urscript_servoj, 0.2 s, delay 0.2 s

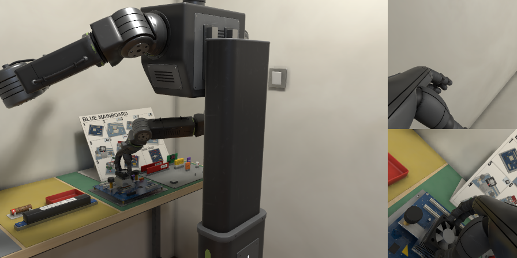R joints 16 18 -61 96 -10 -71 66, 426 -24 888, -1 1 -100, 100 -2 -1, 45, tips 13 10 104, 20 67 105, 6 67 105, -8 35 47, -18 35 43. L joints 53 45 -63 90 17 28 134, 583 74 1306, -12 -98 17, -96 7 -27, 81, tips 13 10 103, 18 -89 104, 3 -89 105, -11 -90 102, -24 -88 86. Torso joints 924. Base. Camera -622 763 1330, 64 -74 -21, -75 -66 2
servoj([0.2873, 0.3133, -1.0610, 1.6737, -0.1730, -1.2384, 1.1561]) # right
rq_move(113) # right
set_thumb([0.013, 0.010, 0.104]) # right
set_index([0.020, 0.067, 0.105]) # right
set_middle([0.006, 0.067, 0.105]) # right
set_ring([-0.008, 0.035, 0.047]) # right
set_little([-0.018, 0.035, 0.043]) # right
servoj([0.9305, 0.7857, -1.0921, 1.5633, 0.3011, 0.4838, 2.3391]) # left
rq_move(0) # left
set_thumb([0.013, 0.010, 0.103]) # left
set_index([0.018, -0.089, 0.104]) # left
set_middle([0.003, -0.089, 0.105]) # left
set_ring([-0.011, -0.090, 0.102]) # left
set_little([-0.024, -0.088, 0.086]) # left
set_torso([0.924])
set_base([0.000, 0.000, 0.0000])

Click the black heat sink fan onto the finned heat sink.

servoj([0.2831, 0.3067, -1.0589, 1.6507, -0.1795, -1.2219, 1.1671]) # right
rq_move(160) # right
set_thumb([0.014, 0.028, 0.101]) # right
set_index([0.019, 0.057, 0.104]) # right
set_middle([0.005, 0.058, 0.103]) # right
set_ring([-0.009, 0.035, 0.047]) # right
set_little([-0.018, 0.034, 0.044]) # right
set_base([0.000, 0.000, -0.0001])
